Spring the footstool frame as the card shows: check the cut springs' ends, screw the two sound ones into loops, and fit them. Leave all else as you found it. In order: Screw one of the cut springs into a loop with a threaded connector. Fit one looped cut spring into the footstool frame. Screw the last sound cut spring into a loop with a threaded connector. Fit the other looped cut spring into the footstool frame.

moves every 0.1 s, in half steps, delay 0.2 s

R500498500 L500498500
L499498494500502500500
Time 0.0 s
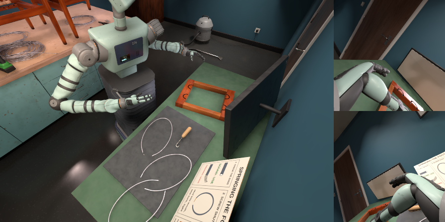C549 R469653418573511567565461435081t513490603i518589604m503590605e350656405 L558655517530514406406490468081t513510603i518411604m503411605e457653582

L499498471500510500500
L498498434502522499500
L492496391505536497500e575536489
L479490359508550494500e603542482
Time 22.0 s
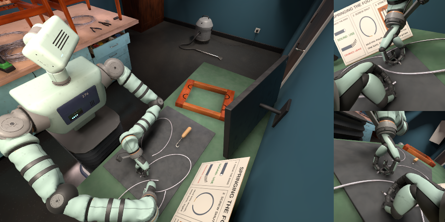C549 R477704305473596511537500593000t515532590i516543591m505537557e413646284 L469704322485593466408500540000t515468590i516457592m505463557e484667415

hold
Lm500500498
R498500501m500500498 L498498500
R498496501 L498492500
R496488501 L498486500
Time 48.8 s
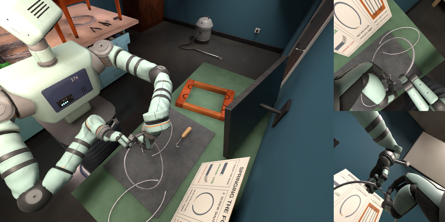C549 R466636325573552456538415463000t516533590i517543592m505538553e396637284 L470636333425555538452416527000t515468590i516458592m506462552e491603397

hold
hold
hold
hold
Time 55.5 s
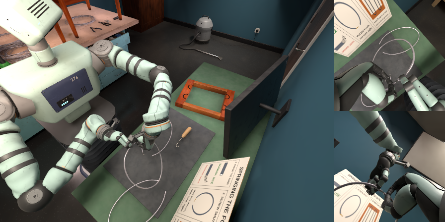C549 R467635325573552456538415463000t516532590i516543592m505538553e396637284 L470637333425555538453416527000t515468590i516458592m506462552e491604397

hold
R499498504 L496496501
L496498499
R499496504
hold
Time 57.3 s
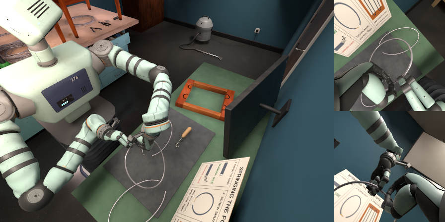C549 R467635325573552456538415463000t516532590i516543592m505538553e396637285 L469636332425555538453416527000t515468591i516458592m506462552e491603397

R498498501483498475500t504521484i505482485 L498498501498498501500
R498498501483496475500t503517488i503486490m500500499
R497498503483496475500t502513491i502490493m500500498e496500499 L498498501500498500500
R498498501484498473500t502512492i502491494m500500499 L498498501500498500500
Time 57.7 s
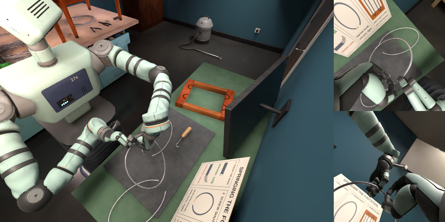C549 R467635325579540453529409471000t515532590i516542592m505538553e396636284 L469636332425555537453416527000t515468591i516458592m506462552e491604397

R498498501484498473500t502511492e493508502
R497498503483496475500t502512492 L498498501498496501500
R497498503488496483500m500500501
R498498501494498492500
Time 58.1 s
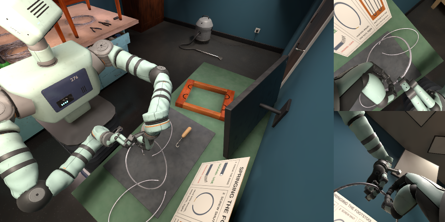C549 R467635325586517451510402483000t515532590i516542592m505538551e395637284 L469636332424554536453416527000t515468591i516458592m506462552e491604397

Rt503515490i503488491
R498496501t503517488i503486489
Rt504520486i504484486
R497496503496500493500t504522484i505481484
R497498503488498481500t504522482i505481482 L497498503
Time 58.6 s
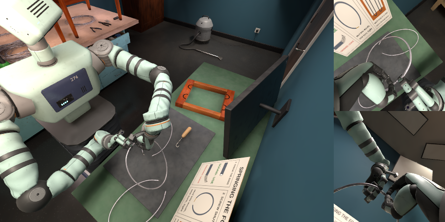C549 R467635325588508452503401489000t515532590i516542592m505538552e395637284 L469636332424554534453416527000t515468591i516458592m506462552e491604398

R495498503483496475500e495514505 L497498503500498500500
R495498503481496475500 L497498503500496502500
R495498503482496473500 L497496503
R495498503482496473500e496512507 L497496503500498502500t504477478
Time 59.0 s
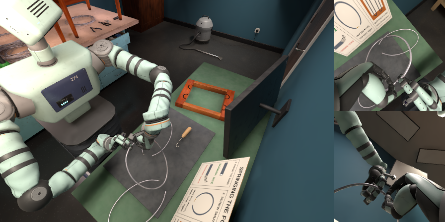C549 R467634326588494454491400497000t515532590i516542592m505538552e395638285 L469636333423554534453416527000t515468591i516458592m506462552e491605398

R495500503479496474500 L497498503500496502500
R495500503479496474500t504518487i504483486e498512508 L497498503t504479480i504516488
R497498503481496475500t503515489i503486489e495516511 L497496503500498502500t504477478i504518486
R498498501481496477500t503511493i502490493m500500499 L497496503500498502500
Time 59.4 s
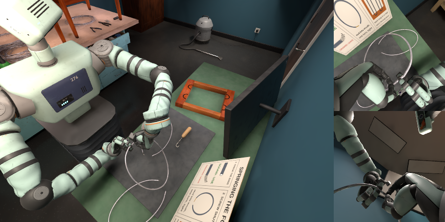C549 R466634326586469459471405511000t515532590i516543592m505538552e395640286 L468636333422554532453416527000t515468591i516458592m506462552e492605399

R498500501486496482500t502508495i501493495m500499500 L495498503500498502500t505477478
R498498501494498492500m500499502
Rt502508495m500499503
Rt502509495m500499503
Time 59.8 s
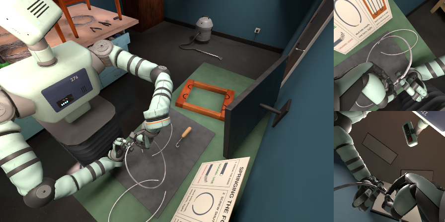C549 R466634326580450467455413522000t515532590i517542592m505538552e394643288 L468636333421553531454415527000t515468591i516458592m506462552e492606400

Ri500492494m500500503
Rt502510494i500491493m500500502
Rt502512493i501490492
Rt503513493i502489492
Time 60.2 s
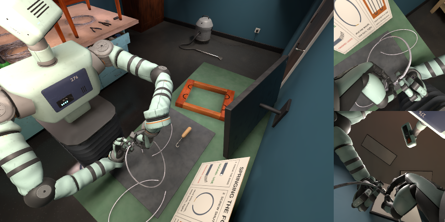C549 R466634326580449468454414522000t515532590i518542592m505537555e394643288 L468636333421553531454415527000t515468591i516458592m506462552e492606400

Ri502490493m500500499
Rm500500498
hold
R495496503499500498500m500500498 L497498503
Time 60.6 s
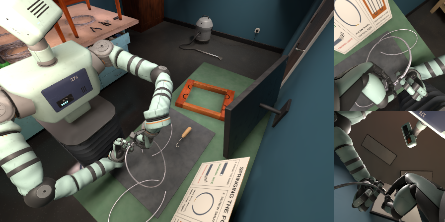C549 R466634326580449468454414522000t515532590i516542592m505537556e394643288 L468636333421553531454415527000t515468591i516458592m506462552e492606400

R487498511491500487500e496512507 L489498512502498500500e501510504
R481498520481498477500e494520515 L481498520501496502500
R476498523478498472500t504515492i503487491m500501499e496520516 L476496523501496504500
R476498523478498472500t503512493i502490492e498516516 L475498525501498504500
R476498523476498473500e503510513 L477498525501498504500
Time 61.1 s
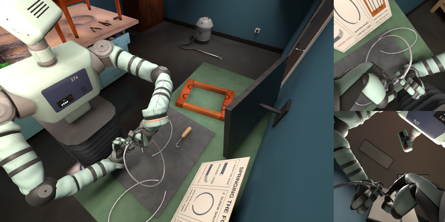C549 R463634329575440472447420528000t515532590i516542592m506537554e394645290 L465636335420552530455415526000t515468591i516458592m506462552e493607402

R476498523476498473500i502490493e508502510 L478496523501496504500
R476500523478496472500e507504512 L476498523501496504500
R476500523476498472500e503508511 L476498523503496505500
R476498523476498473500t503516491i503488491 L478496523
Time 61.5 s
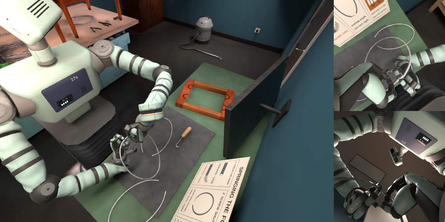C549 R458633334561422486431439539000t516531591i516542592m506538553e394647292 L460636340418549528457413525000t515468591i516458592m506462552e494609407

R476498523478498474500t502513492i502490492 L476496523501498504500
R474498522476498472500t503515490i503488490 L476498523501496504500
R474498522476498472500t502512493i502491493 L478498523501496504500
R476496523476500473500t502510495i502492494 L478496523501496504500
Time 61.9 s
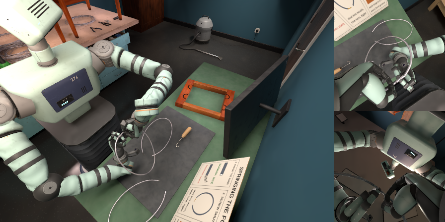C549 R452633339543410502420463547000t516532591i516542592m506538553e396647294 L455636345416546527459412523000t515468591i516458592m506462552e496610411

R476496521477500476500m500499501 L480496522503496505500
R484496515487500485500t501510495m500499502 L489496512
Rt501511494i502491493m500499503 L497496503
hold
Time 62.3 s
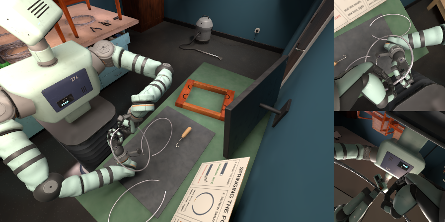C549 R447633344524405519415489551000t516531590i516542593m506538553e399642292 L450636350414544525461410521000t515468591i516458592m506462552e497612415

R496498501t501512493
Rt501513493i502491493m500500501
Rt501513492i502490492
Rt501514492
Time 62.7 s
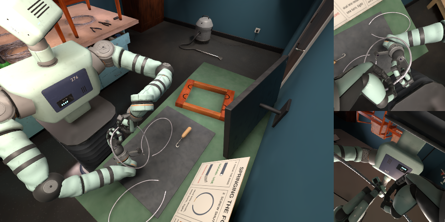C549 R446633345521404520414492551000t516532591i516542592m506537556e400641292 L449636351413543526462410521000t515467591i516458592m506462552e497612416

L500496500
Rt501515491i502488491
hold
R498496501t501516490i503487490
hold
Rt501517489i503486489m500500499
R503498497504500507500 L506496493
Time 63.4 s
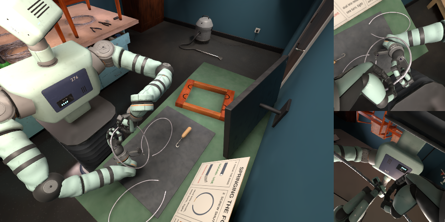C549 R446633345521404520414492551000t516532591i516542592m506537556e400641292 L449636351413543526462410521000t515468591i516458592m506462552e497612416

R511496488510500517500t502518488i504485488 L514496485499498498500
R514496483513500522500 L519496482e497502489
R517496481515498524500 L519496480499498498500e495506486
R517496481517500525500t502519487i504484487m500500499 L519496480497498497500
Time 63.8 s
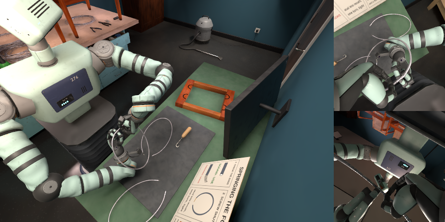C549 R449633343529406516415483550000t516532591i516541592m506537555e399643292 L451636349414544525461410521000t515468591i516458592m506462552e497611415

R517496481517500525500 L519496480
R517496481517500525500t502520485i504483485 L521496480
R516498483517500525500 L519496480499500498500
R511498488512500519500t503521484i505483484m500501499 L513496487
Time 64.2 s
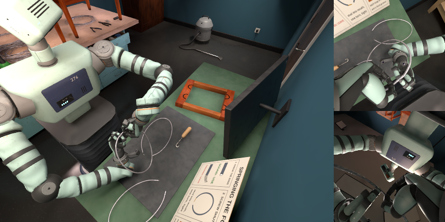C549 R454633338547412504421460546000t516532591i516541592m506537555e395646292 L456636344414545524460411522000t515467591i516458592m506462552e496611411

R503498495506500510500 L505496495499498498500
Rt503522483i505482483
hold
Rt503523482i505481482
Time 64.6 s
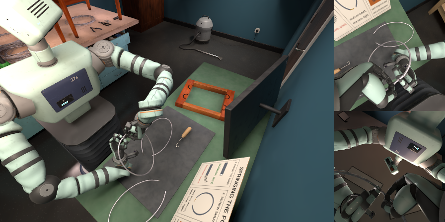C549 R456633336554416500424451544000t516532591i516541592m506538554e394646292 L458636342414546523459412523000t515467591i516458592m506462552e495611410

R503498497506498510500e500496498 L505496495498498500500
R511496488513498522500t503523481i505480481m500500499 L513496487
R514496483516498527500 L519496482497498497500
R517498481518498529500 L519496480495496497500
R517496481517498531500 L519496480495496497500
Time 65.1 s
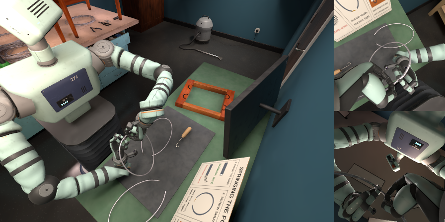C549 R458633335561420496428444541000t516532591i516541592m506538554e394645291 L460636341414546522458412523000t515467591i516458592m506462552e495611410

R517496481517498531500 L519496480497496497500
R517498481520496529500 L519496480497496497500e494506484
R517498481520496529500 L519496482495496497500
R512498486515498522500 L513496487
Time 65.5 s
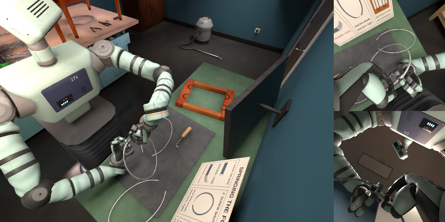C549 R463633330576437488442425532000t516532591i516541592m506538553e391644287 L464636336415549519456414525000t516467591i516458592m506462552e494610407

hold
L500496500
hold
hold
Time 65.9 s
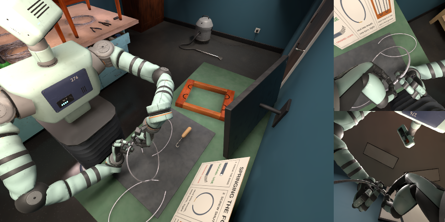C549 R466634326585450484454414523000t516532591i516541592m506538553e389643285 L467636333415550516454415526000t516468591i516458592m506462552e494611406

R498498501
hold
R495498505502504500500 L497496503500504498500
R484500517505518497500 L489496512503518497500
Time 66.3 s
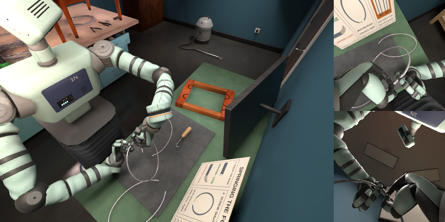C549 R466633327585450484454414523000t516532591i516541592m506538553e389643285 L467636333415550516454415526000t516468591i516458592m506462552e494611406

R473502526508528494500e501528529 L479496518507530496500
R468500529508532492500 L476494521510532494500
R471500526506530493500 L479496520508530494500
R484500517505516497500 L489496512
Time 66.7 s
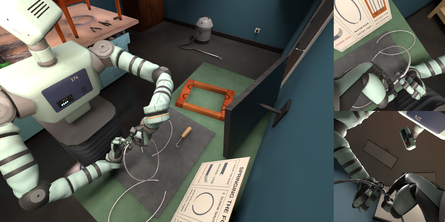C549 R463634329581448472455415526000t516532591i516541592m506538553e389647288 L465636336419552528456415529000t516468591i516458592m506462552e493609404

R495498505502504499500
L502496500500502500500
hold
hold
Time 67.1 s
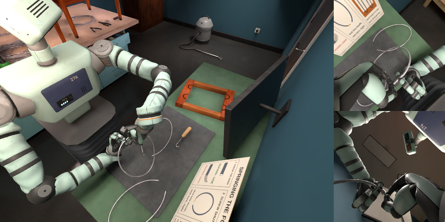C549 R460634332574447460455416529000t516532591i516541592m506538553e389651293 L462636339425553540458415532000t516468591i516458592m506462552e493606402

hold
hold
R496500501
hold
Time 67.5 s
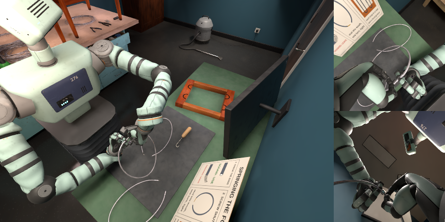C549 R460634332574446460455416530000t516532591i516541592m506538553e389651293 L463636338425553541458415532000t516468591i516458592m506462552e493606402

L501496502
hold
hold
hold
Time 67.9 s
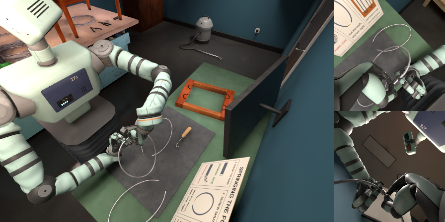C549 R460634332574446460455416530000t516532591i516541592m506538553e389651293 L462636338425553541458415532000t516468591i516458592m506462552e493606402

hold
R496498499 L501496502
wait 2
R493500502492500490500 L497496505
R488502505485500478500 L492496508
R488502505481500475500 L492498508
R490502506481498475500 L492498508
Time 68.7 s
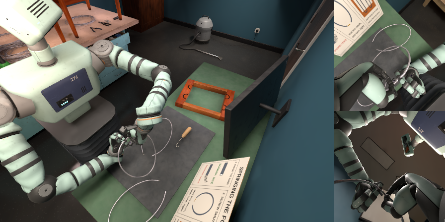C549 R459634332571441462450420533000t516532591i516541592m506538553e389651293 L462636339425553541458415532000t516468591i516458592m506462552e493606402

R490500506481498475500 L490496508t503477477
R490500506481500475500 L490496508
R490500506483500475500 L490496508e500508502
R492500506485500478500t502522482i505481483 L490496508e500510502
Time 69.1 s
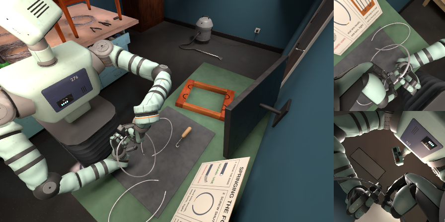C549 R457634334557423472436437543000t516532591i516541592m506538553e391652296 L460636340425553541458415532000t516468591i516458592m506462552e493606403

R495498505489500487500t502520484i504483485 L492496506
Rt501516488i503486489m500500499
Rt500512491i502490492
Rt501514490i503488491
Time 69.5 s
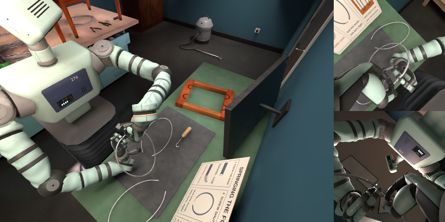C549 R455634335546414480428450549000t516532591i516542592m506538553e393652298 L458636342425553541458415532000t516467591i516458592m506462552e494607404

R498498501t501518487i503485488 Lt502480484i503514491
Rt501515489i503487490 Lt501493495i501505497
Rt502517487i504485488 Lt500501500i500500501
Rt501517488 Lt500502500i500499500
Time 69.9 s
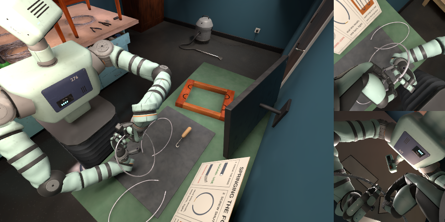C549 R455634335546414480428450549000t516533591i516542592m506538552e393652298 L458636341425553541458415532000t516467591i516458592m506462552e494607404

Rt500513491i502489492 Lt500502500i500498500
Rt500512492i502490493 Lt500502500i500498500
R498496500500500498500 Lt500505500i499493500m500500502
Lt499508500i498488499m500501505
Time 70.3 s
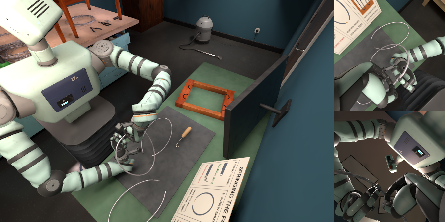C549 R455634335546414480428450549000t516532591i516542592m506538552e393652298 L458636341425553541458415532000t516469591i516456593m506462552e494607404

Lt499505499i498487498m500502506
Li499494499m500501506
Lt499500500i500499500m500500505
Li500502500
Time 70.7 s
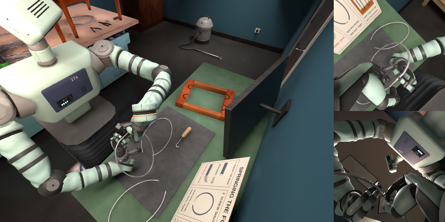C549 R455634335546413480428450549000t515532590i516542592m506538552e393653299 L458636341425553541458415532009t515476590i514444591m506464557e494607404

L498498501499500498500i500502500m500499502
L498496501493498486500
L498494501486494474500
L497494503480494471500m500500501
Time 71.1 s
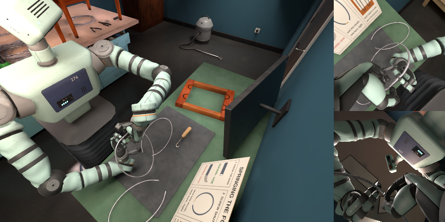C549 R455634335546413480428450548000t515532590i516542592m506538552e393653299 L458636341427555540456417533009t515476591i515445591m506463561e494607404

L497496503480494471500
L498496501481496469500e502506509
L496496501479498468500
L496496501480500471500
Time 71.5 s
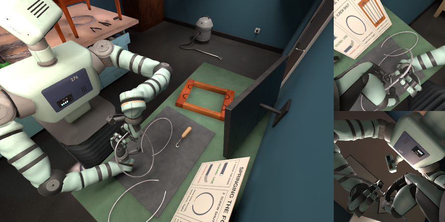C549 R455634335546413480428451549000t515532590i516542592m506538552e393653299 L459636341440575528437434541009t515476591i515445591m506463562e495606407

L497496503480500471500
L497496503480500471500e500504502
L495496503481500469500
L496496501479500468500
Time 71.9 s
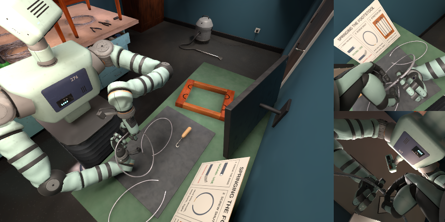C549 R455634335546413480428450549000t515532590i516542592m506538552e393653299 L459636341460590514424458550009t515476591i515445591m506463562e495606409

L496496501478500470500
L495496503480500471500e499504498
L495496503481500469500
L497496503481500469500
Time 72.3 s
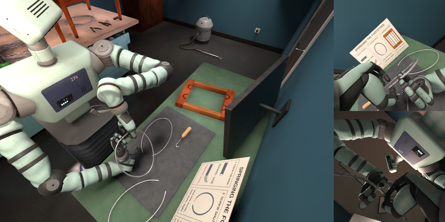C549 R455634335546413480428450549000t515532590i516542592m506538552e393653299 L459636341483598499417486554009t515476591i515445591m506463562e496606409

L497498503480500471500
L496498501480502471500
L496496501480502471500
L495496503482500473500
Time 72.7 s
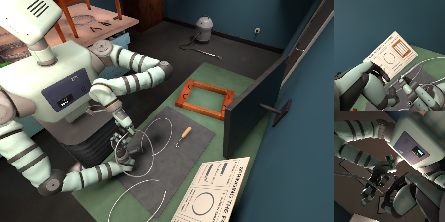C549 R455634335546413480428450549000t515532590i516542592m506538552e393653299 L460636341506599484417514554009t515476591i515445591m506463562e495604407

L493498502483500475500e491530486
L498500501485500476500e479610501
L500500500488500481500
Le491540504
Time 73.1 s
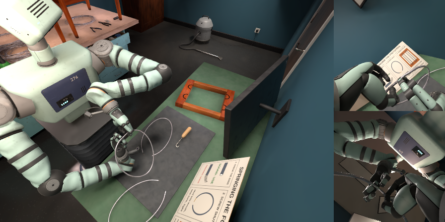C549 R455634335546413480428450548000t515532590i516542592m506538552e393653299 L460636340526592471423538551009t515476591i515445591m506463562e494606404

hold
L498496501
hold
hold
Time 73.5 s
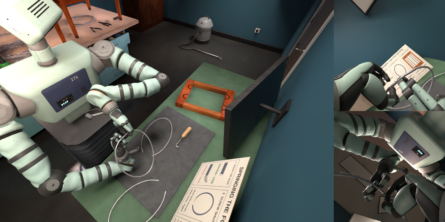C549 R455634335546413480428450549000t515532590i516542592m506538552e393653299 L461636340531589467425544550009t515476591i515445591m506463562e492618405

hold
hold
L495496503
L493496502
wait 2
R510496486493508504500 L509498488488506497500
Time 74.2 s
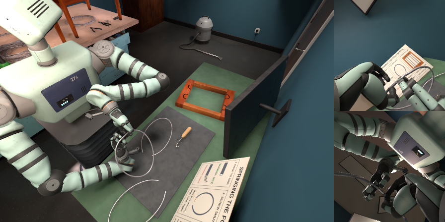C549 R455634335546413480428450549000t515532590i516542592m506538552e393653299 L461636340531589467425544550009t515476591i515445591m506463562e492618405

R522494470486516509500 L521500474475512494500
R526494467485518511500e510466467 L524500469469516492500
R524494471487516511500 L522498470469516490500e521458532
R512494484492510506500 L511496482473508483500e505504520
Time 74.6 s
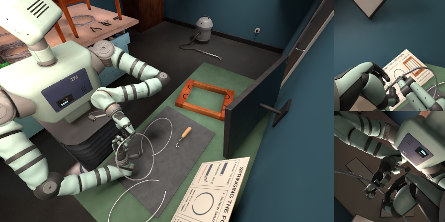C549 R459633331548414482434451557000t515532590i516542592m506538552e394650295 L464637336532584455429552548009t515476591i515445591m506463562e493620409

R501496496 L501496496475500477500e491538510
L495498503476498473500e486548507
L495500503476496473500e486546507
L497500503478494474500
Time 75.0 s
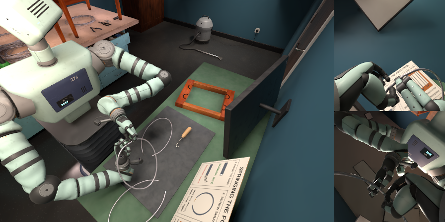C549 R462633328550415483440451563000t515532590i516542592m506538552e395645291 L466636332540568438440570539009t515476591i515445591m506463562e494620414

L497500503478494474500e487528501
L498500501476496473500
L498500501476496473500e487528501
L498500501478496474500
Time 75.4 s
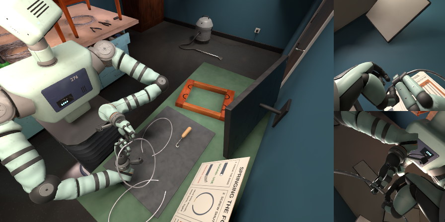C549 R462633328550415483440451563000t515532590i516542592m506538552e395645291 L467636332554547430455586523009t515476591i515445591m506463562e491628414

L498500501478496474500
L498498501478494474500e485526501
L498500501478494474500
L498500501478496474500e483526502
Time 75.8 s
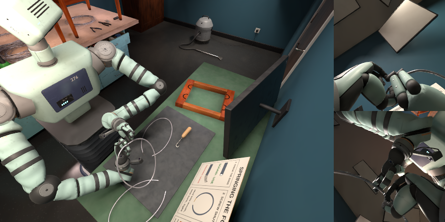C549 R462633328550415483440451563000t515532590i516542592m506538552e395645291 L467635332564522426473596505009t515476591i515445591m506463562e488634414

L498500501478496474500
L498500501477496476500
L498500501477496476500e482526498
L498498501478496474500e479530501
